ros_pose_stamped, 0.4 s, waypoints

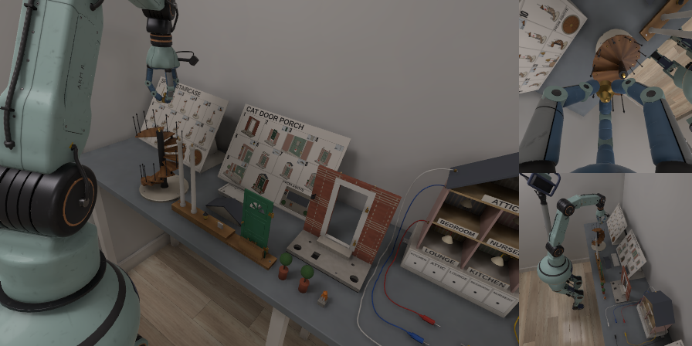R 424 257 1122, 0 0 -100, -98 -19 0, 19, tips 0 -18 146, 15 9 147, -15 8 146. Base. Camera -146 -475 1418, 72 45 -52, 58 -81 10
pose: {position: {x: 0.4245, y: 0.2566, z: 1.1223}, orientation: {x: -0.770, y: 0.638, z: 0.000, w: 0.001}}
gripper: {position: 0.0188}
thumb: {thumb_x: 0.0000, thumb_y: -0.0176, thumb_z: 0.1462}
index: {index_x: 0.0149, index_y: 0.0089, index_z: 0.1469}
middle: {middle_x: -0.0150, middle_y: 0.0085, middle_z: 0.1465}
base: {forward: 0.0000, left: 0.0000, turn_left: 0.000}

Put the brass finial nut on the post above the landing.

pose: {position: {x: 0.3849, y: 0.2399, z: 1.0772}, orientation: {x: -0.832, y: 0.555, z: 0.003, w: -0.003}}
gripper: {position: 0.0041}
thumb: {thumb_x: 0.0000, thumb_y: -0.0067, thumb_z: 0.1413}
index: {index_x: -0.0001, index_y: 0.0010, index_z: 0.1386}
middle: {middle_x: -0.0007, middle_y: 0.0001, middle_z: 0.1383}
